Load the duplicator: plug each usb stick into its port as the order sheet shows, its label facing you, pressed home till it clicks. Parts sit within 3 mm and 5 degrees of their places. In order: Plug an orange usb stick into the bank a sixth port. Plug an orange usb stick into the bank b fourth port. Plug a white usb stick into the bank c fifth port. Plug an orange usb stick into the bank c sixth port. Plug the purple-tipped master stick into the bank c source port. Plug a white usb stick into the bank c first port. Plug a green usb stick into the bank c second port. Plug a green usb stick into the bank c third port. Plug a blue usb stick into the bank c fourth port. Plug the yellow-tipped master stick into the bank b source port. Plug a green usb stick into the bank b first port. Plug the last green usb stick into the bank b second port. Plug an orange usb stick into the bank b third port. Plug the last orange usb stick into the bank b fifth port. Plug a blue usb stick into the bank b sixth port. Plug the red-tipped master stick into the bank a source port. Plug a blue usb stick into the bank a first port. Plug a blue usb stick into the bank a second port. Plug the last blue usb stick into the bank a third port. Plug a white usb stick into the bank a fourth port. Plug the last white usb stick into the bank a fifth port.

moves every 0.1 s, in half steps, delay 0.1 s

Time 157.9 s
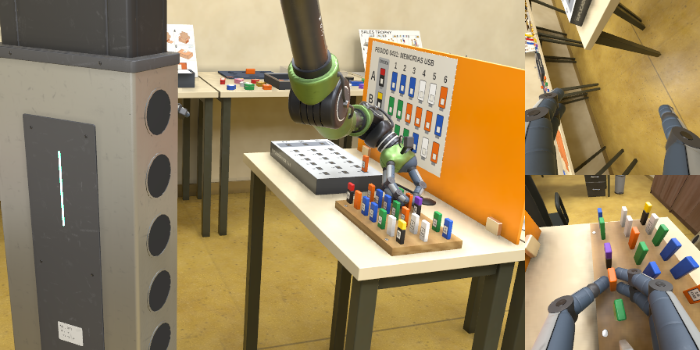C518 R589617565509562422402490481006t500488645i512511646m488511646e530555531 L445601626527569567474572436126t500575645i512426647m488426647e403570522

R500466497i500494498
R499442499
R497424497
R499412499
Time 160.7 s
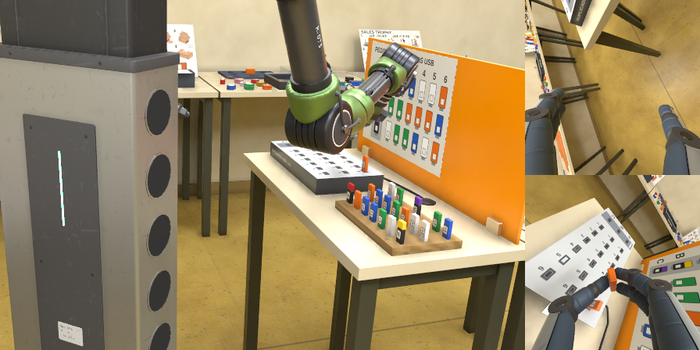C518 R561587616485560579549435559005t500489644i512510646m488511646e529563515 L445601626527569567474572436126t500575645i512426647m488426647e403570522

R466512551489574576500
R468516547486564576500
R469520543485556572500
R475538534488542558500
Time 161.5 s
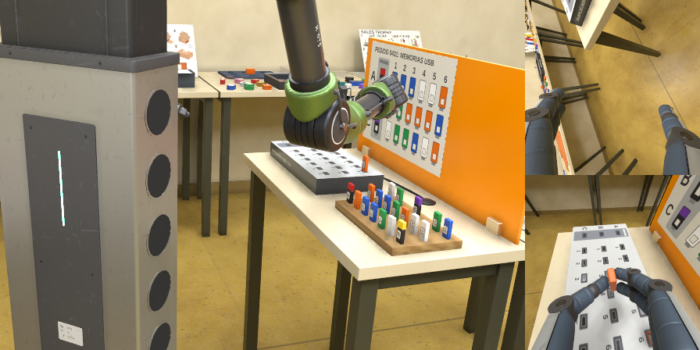C518 R554598629490562578597490520005t500489644i512510646m488511646e528562517 L445601626527569567474572436126t500575645i512426647m488426647e403570522

R499540499
R499524499500500500500
hold
hold
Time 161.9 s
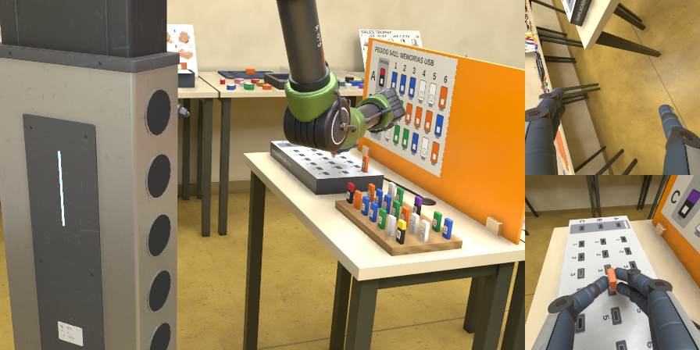C518 R554604629490562578598491519005t500488644i512510646m488511646e528562517 L445601626527569567474572436126t500575645i512426647m488426647e403570522

hold
hold
R500506500497502506500t500513494i500489495m500490496
R499514501493506510500t500521489i500482491m500483493
R499518501t500523487i500480490m500482491
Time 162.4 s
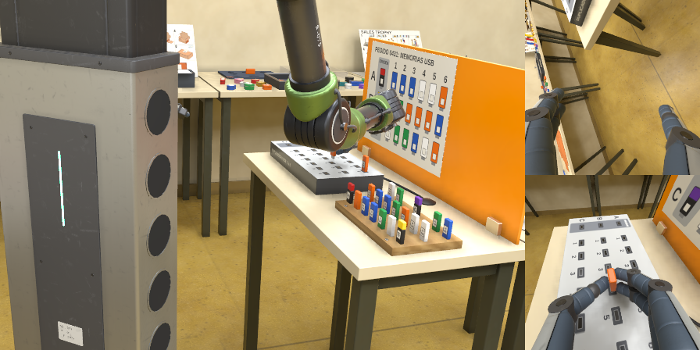C518 R553605629490562577598492519004t500489644i512509646m488511646e528562517 L445601626527569567474572436126t500575645i512426647m488426647e403570522

R499516501
R500514500
R499516499t500522488
R499520499
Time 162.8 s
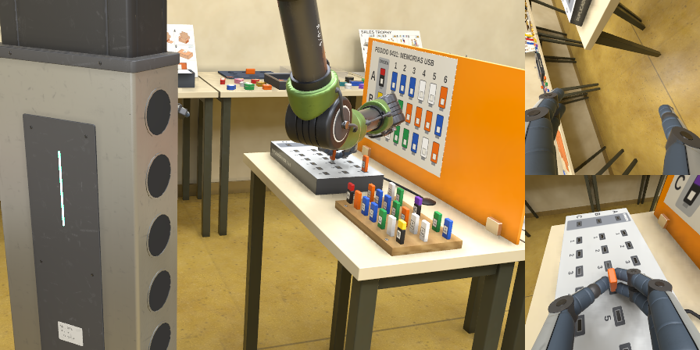C518 R553608629490564576598496517003t500490644i512509646m488510645e529561518 L445601626527569567474572436126t500575645i512426647m488426647e403570522

R497524497
R497524497499500501500
hold
R499510496
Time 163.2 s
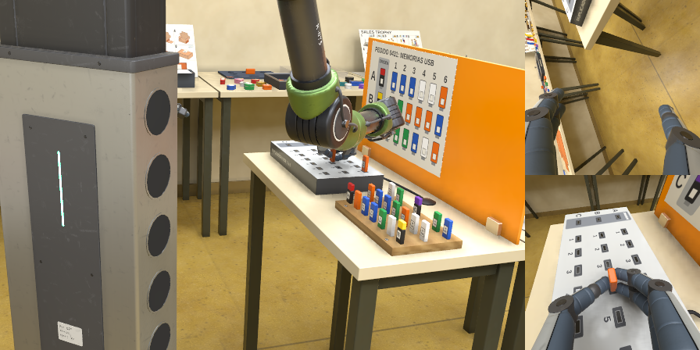C518 R553610629490563577598496517003t500490643i512509646m488510645e529561518 L445601626527569567474572436126t500575645i512426647m488426647e403570522

R499498499
R499494496
R499494496
hold
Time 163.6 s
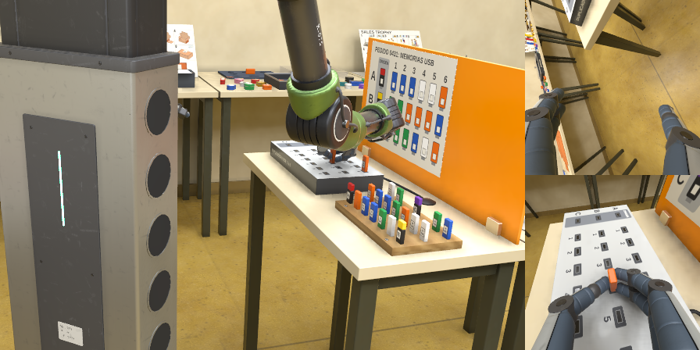C518 R553610629489564576598496517003t500490643i512509646m488510645e529561518 L445601626527569567474572436126t500575645i512426647m488426647e403570522

hold
hold
Rt500511495i500490495m500491496
R500498497t500499500i500499500m500499500
R500496497t500499500i500501500m500501500
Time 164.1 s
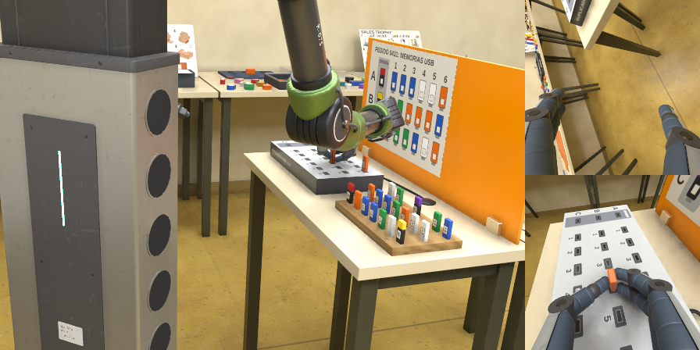C518 R553610629489564576598496517005t500489644i512510646m488511646e529561518 L445601626527569567474572436126t500575645i512426647m488426647e403570522

R499494499t500498500i500503500m500502500
R499480499t500498500m500503500
R499464499
R499442499i500501500m500501500
R499426496501498496500t500499500i500503500m500501500
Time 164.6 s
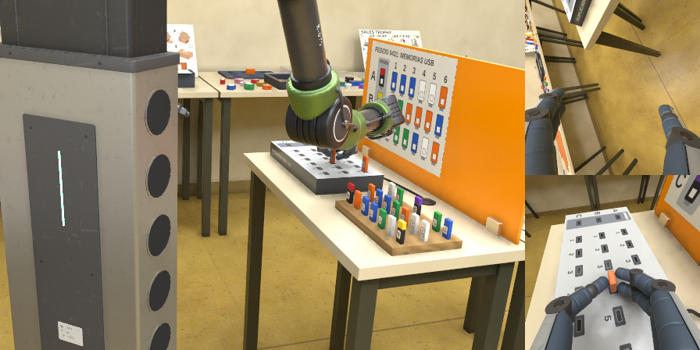C518 R553608629489564576598496517010t500486644i512512646m488514646e529561518 L445601626527569567474572436126t500575645i512426647m488426647e403570522

R501428482507488482500t500498501i500504501m500502501
R503440463512474462500t500497501
R507458442517460443500
R508472429519448429500m500501500
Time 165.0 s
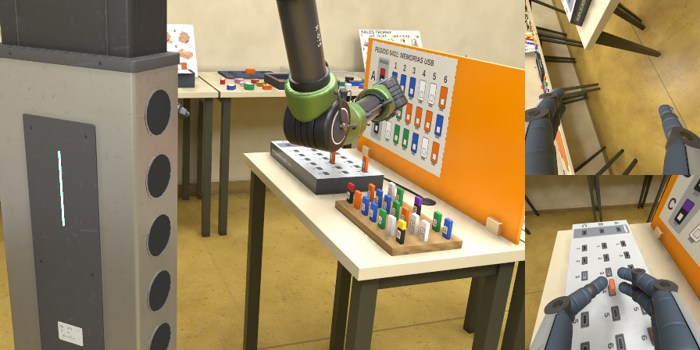C518 R554597627491563577597488522014t500484645i512516646m488516647e528562516 L445601626527569567474572436126t500575645i512426647m488426647e403570522

R508482421519438423500
R508488415518430422500
R508490412514424424500t500499500
R508492412508420426500
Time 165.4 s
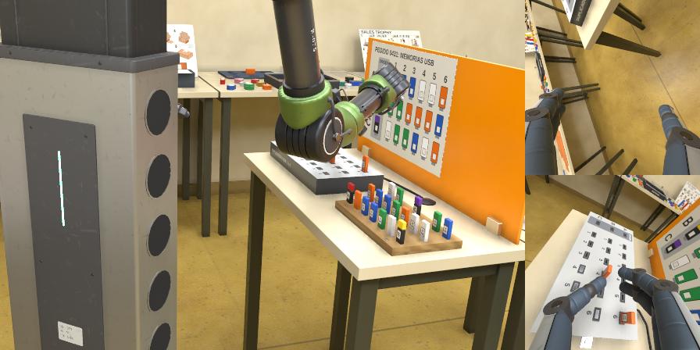C518 R555593616490558581573449545016t500483645i512516647m488516647e524566509 L445601626527569567474572436126t500575645i512426647m488426647e403570522

R509492411504416428500
R508494409499414432500
R508494407498412434500
R508494404494410435500
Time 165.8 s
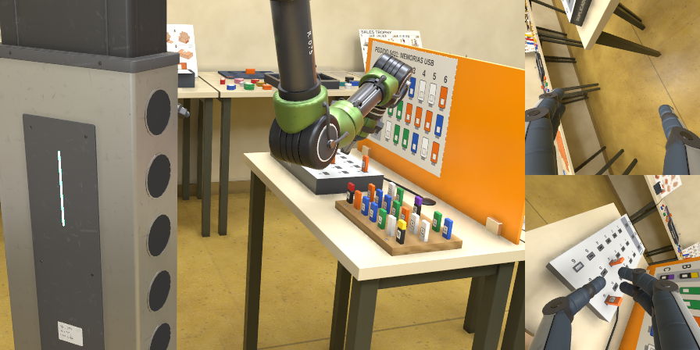C518 R556592602478561576522427565017t500482645i512516647m488517647e522567504 L445601626527569567474572436126t500575645i512426647m488426647e403570522

R511494401490408436500
R513494401483408438500
R513496401473406442500
R516498401463408447500
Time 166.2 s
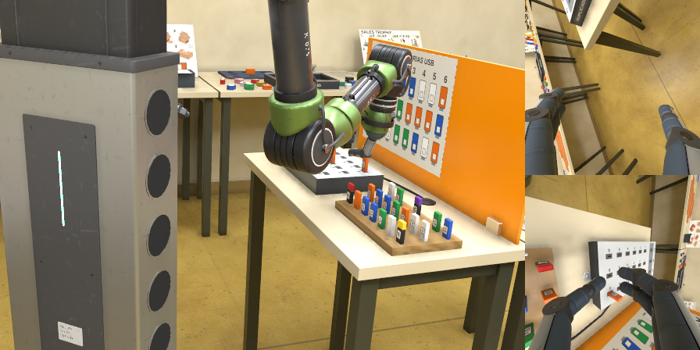C518 R558592586467573560464432564017t500482645i512516647m488517647e519568500 L445601626527569567474572436126t500575645i512426647m488426647e403570522

R518500399452410452500
R520500399444412457500
R520500399440414461500
R522502398437416461500
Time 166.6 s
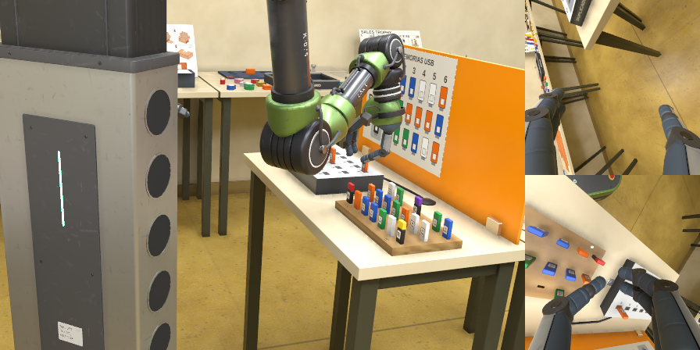C518 R560592570469592524421461546017t500482645i512516647m488517647e518568500 L445601626527569567474572436126t500575645i512426647m488426647e403570522

R523504397433418462500
R525506398430420462500
R526508399425424465500
R526510399422428468500
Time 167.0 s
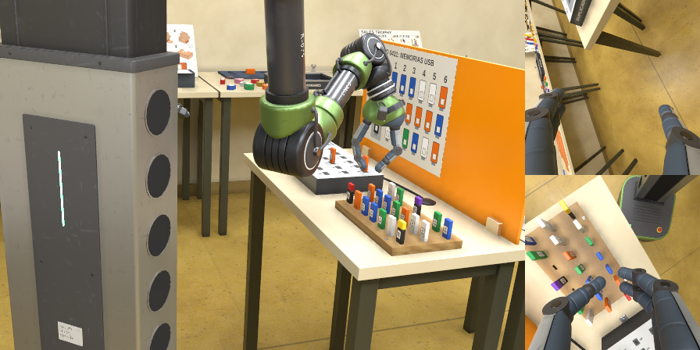C518 R564593552488597480401490513017t500482645i512516647m488517647e514569496 L445601626527569567474572436126t500575645i512426647m488426647e403570522

R525514404421436470500
R522520412422444471500
R518536428435458475500
R514554446449470481500
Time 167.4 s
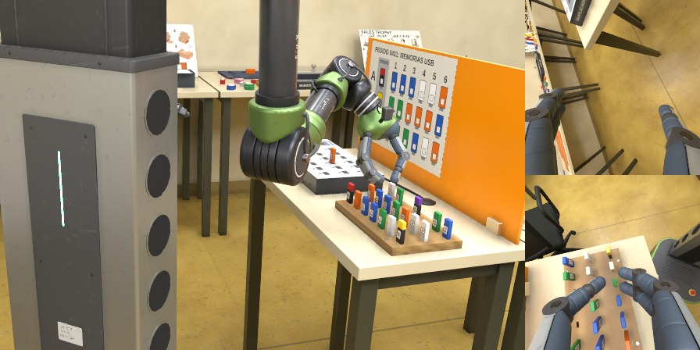C518 R569595536518580442403505477017t500482645i512516647m488517647e508570487 L445601626527569567474572436126t500575645i512426647m488426647e403570522

R510572467469482489500
R504582484
R501580493
R499572496
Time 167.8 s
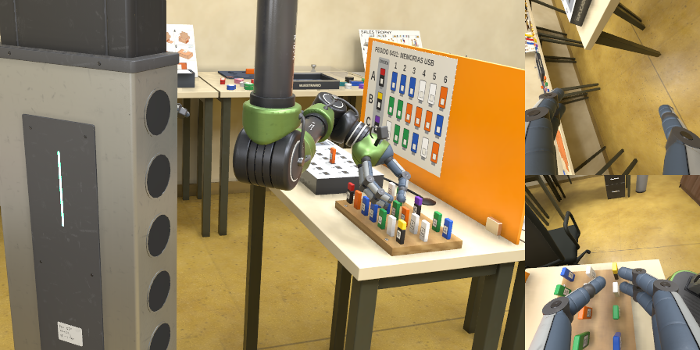C518 R572604529532563429407506463017t500482645i512516647m488517647e506570482 L445601626527569567474572436126t500575645i512426647m488426647e403570522

R499556499
R499542499
R499524499
R499512499
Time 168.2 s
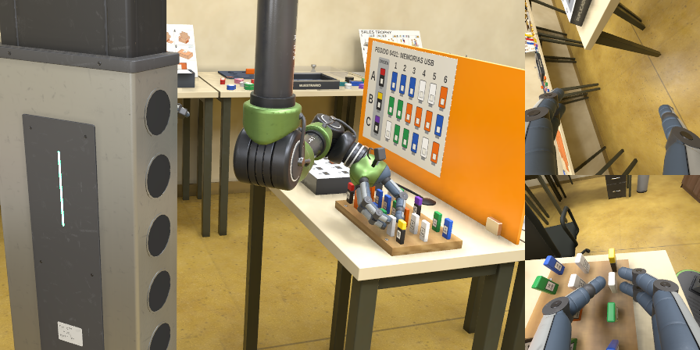C518 R572615529533562429407506463017t500482645i512516647m488517647e506570482 L445601626527569567474572436126t500575645i512426647m488426647e403570522

hold
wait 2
R499500499t500499500i500499500
R499502499t500503499i500497499m500497499
Rt500503500i500496500m500497500
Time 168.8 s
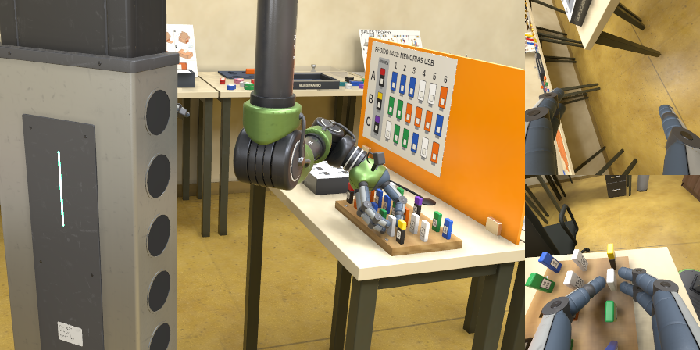C518 R571616529533563429407506463018t500482645i512516647m488517647e506570482 L445601626527569567474572436126t500575645i512426647m488426647e403570522

Rt500504501i500495500m500495500
Rt500503501i500496500
Rt500504500i500497500m500496500
Rt500502499i500498499m500498499
